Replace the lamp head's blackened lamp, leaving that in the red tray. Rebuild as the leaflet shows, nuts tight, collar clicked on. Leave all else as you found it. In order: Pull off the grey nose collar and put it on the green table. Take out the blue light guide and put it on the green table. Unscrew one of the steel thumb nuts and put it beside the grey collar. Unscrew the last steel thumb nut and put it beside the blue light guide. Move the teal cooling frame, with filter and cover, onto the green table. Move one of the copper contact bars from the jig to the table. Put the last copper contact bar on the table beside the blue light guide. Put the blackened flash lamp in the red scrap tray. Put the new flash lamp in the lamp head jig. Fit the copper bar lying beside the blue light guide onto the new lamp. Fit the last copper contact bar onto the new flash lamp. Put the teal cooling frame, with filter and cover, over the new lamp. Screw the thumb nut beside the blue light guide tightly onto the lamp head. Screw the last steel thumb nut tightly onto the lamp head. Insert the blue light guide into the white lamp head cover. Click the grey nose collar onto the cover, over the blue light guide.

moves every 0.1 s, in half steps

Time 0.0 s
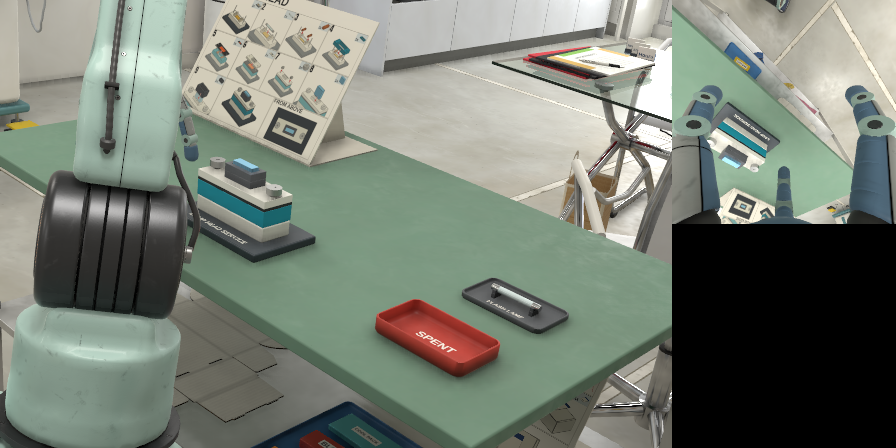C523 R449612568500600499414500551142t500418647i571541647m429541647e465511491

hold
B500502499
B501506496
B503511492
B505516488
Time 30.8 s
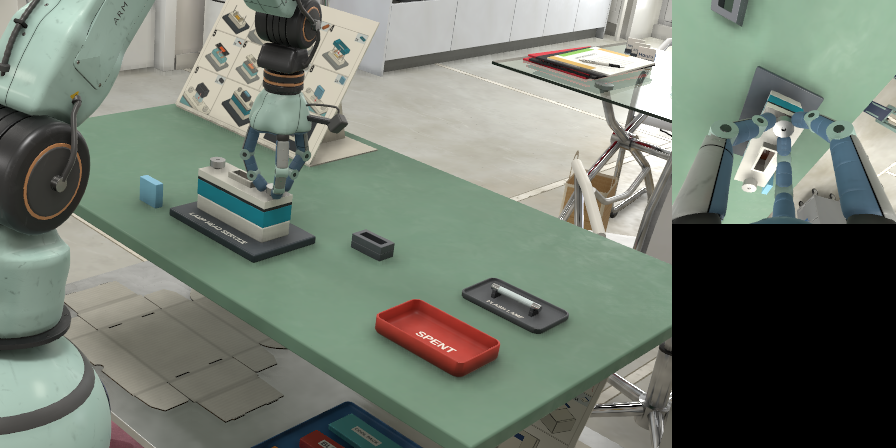C523 R494636597500600500417500444024t500480647i517509647m483510647e462520536

R500500500500616500500t500494500i505504500m495503500
R500500500500620500500t500496500
R500500500500620500500i502502500m498501500
R500500500500622500500
R500500500502622499500
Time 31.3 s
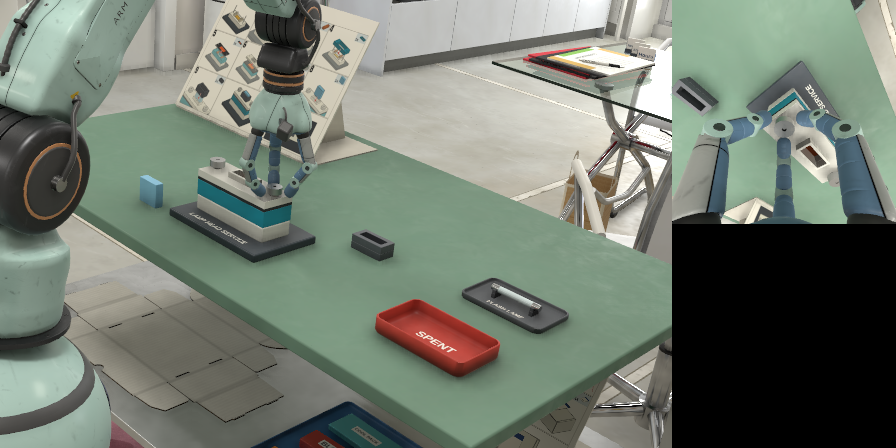C523 R494636597500600500414500551033t500475647i521513647m479512647e462520536

R500500500502618499500
R500500500501618502500
R500500500501618502500
R500500500501620502500
R500500500500620500500
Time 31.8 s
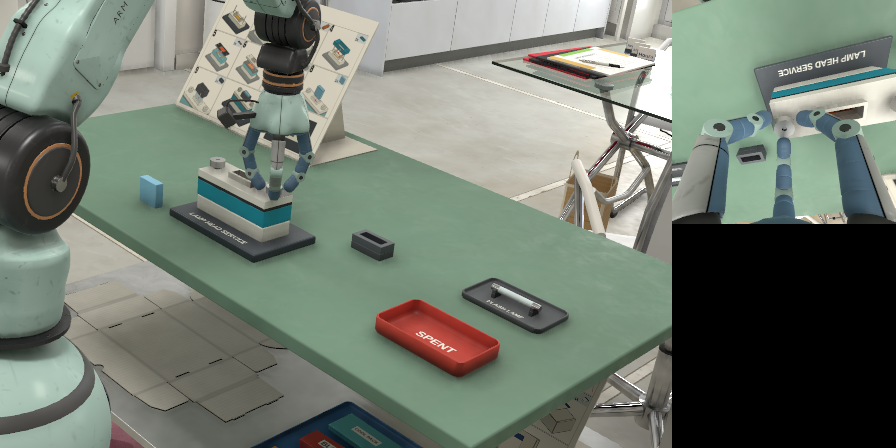C523 R494636597500600500496500600033t500475647i521513647m479512647e462520536

R500500500500620500500
R500500500501620502500
R500500500501620502500
R500500500500620500500
R500500500500618500500
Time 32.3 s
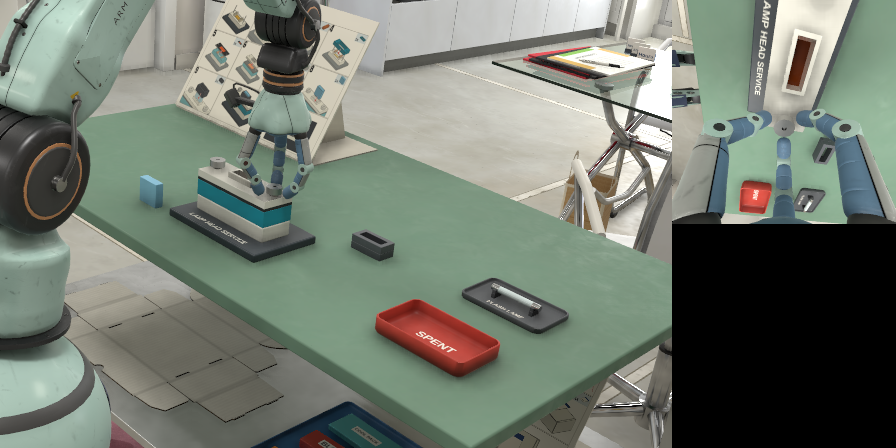C523 R494636597500600500593500536033t500475647i521513647m479512647e462520536

R500500500500618500500
R500500500501620502500
R500500500503620500500
R500500500500620500500
R500500500500618500500t500505500i495497500m505497500
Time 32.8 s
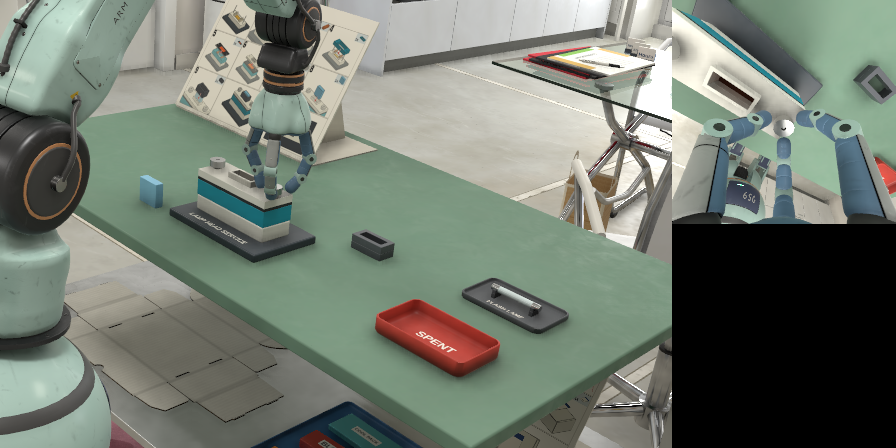C523 R494636597500600500572500431033t500475647i521513647m479512647e462520536

R500500500500618500500
R499500498500610500500t500505500i495497500m505497500
R500500500500570500500t500505500i495497500m505497500
R500500500500524500500t500501500i495497500m505497500
R500500500500504500500i499499499m503499499
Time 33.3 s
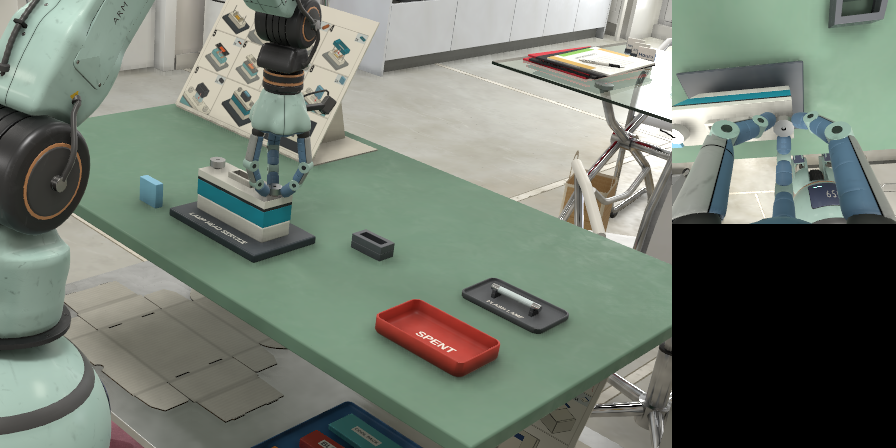C523 R494636597500600500516500401021t500480647i516509648m484509648e462520536

Rt500505498i494497497m506497497
R500502500500492500500t500509496i490494494m510495494
R500500500500454500500t500512495i486492493m513492493
R500500500500412500500
R500500500500394500500i487492493m512493493
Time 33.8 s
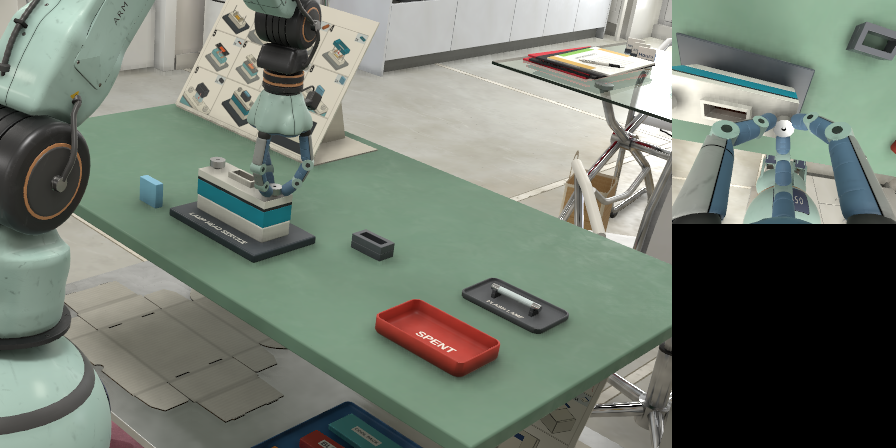C523 R494636597500600500557500418019t500482647i514509647m485507647e462520536

R500500500500390500500m513494493
R500500500500390500500i488491493m513495493
R500498500500390500500
R500498500500388500500
R500500500499390498500
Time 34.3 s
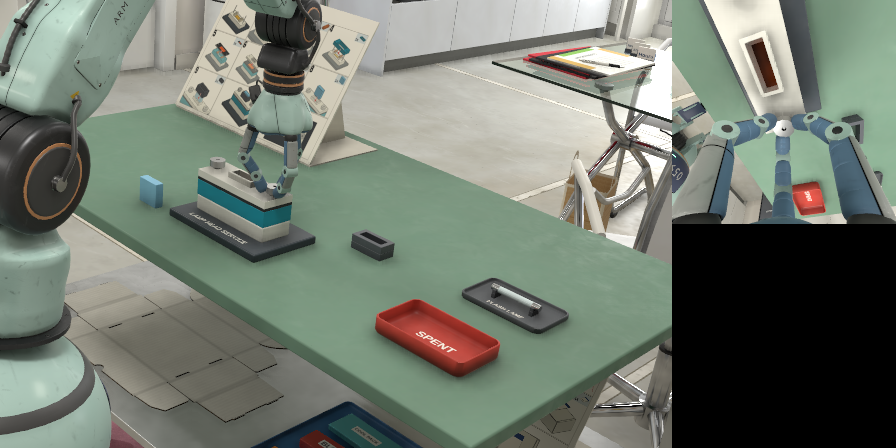C523 R494636597500600500600500507019t500482647i514510647m485507646e462520536

R500500500499388498500
R500500500500388500500
R500500500500388500500i489490493m514496494
R500498500500390500500
R500498500500392500500
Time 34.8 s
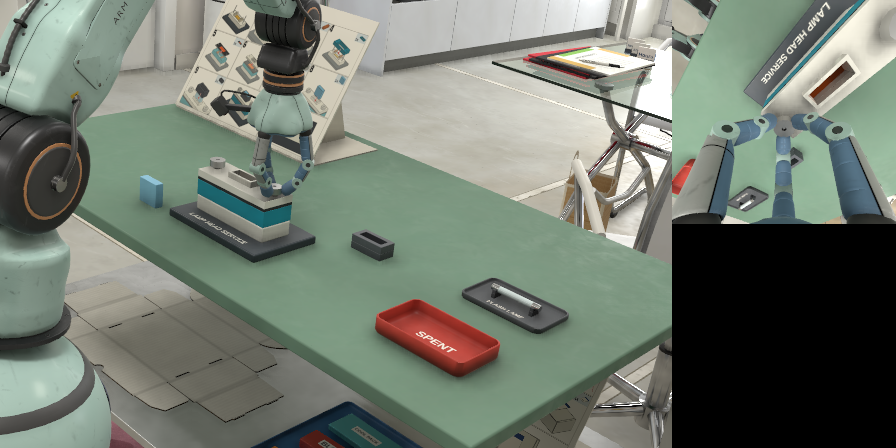C523 R494636597500600500553500585019t500482646i514510647m485508647e462520536

R500500500499388498500
R500500500499390498500
R499500498500390500500
R499500498500388500500
R500500500499390498500
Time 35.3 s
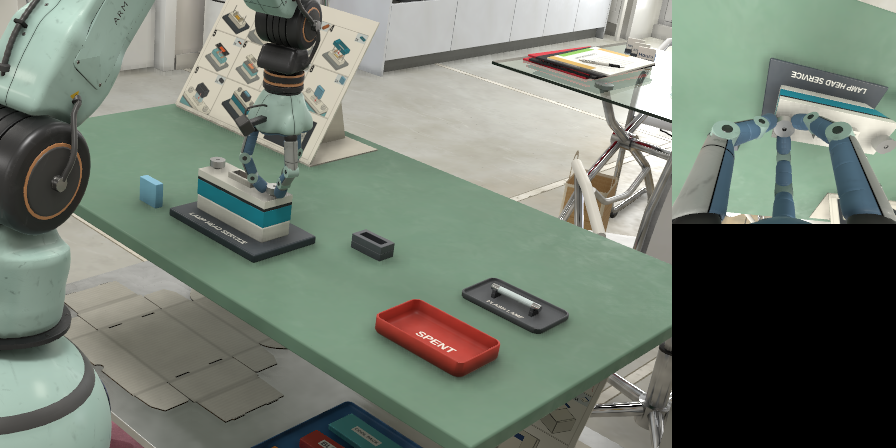C523 R494636597500600500445500583019t500482646i515509647m485508647e462520536

R500500500499388498500
R499500498499388498500
R499500498500390500500
R499500498500392500500t500509496i489489493m514496493
R500500497499390498500
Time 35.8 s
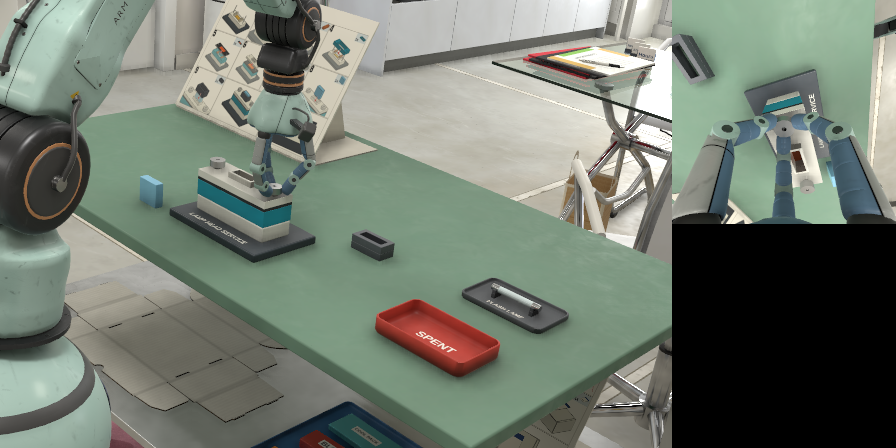C523 R494636597500600500400500495019t500482646i515509647m485508647e462520536

R502500499499390498500
R500500500500388500500
R500500497500396500500
R502500499499434498500
hold
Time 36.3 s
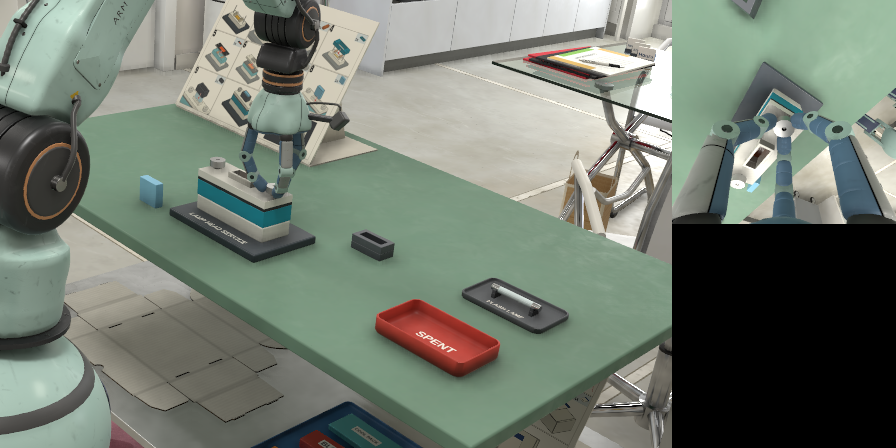C523 R494636597500600500435500424019t500482647i515508647m486509646e462520536

R502500499500496500500
hold
hold
R502500499500504500500t500507497i491493495m510496495
R502500499500512500500t500502499i497498499m504499499
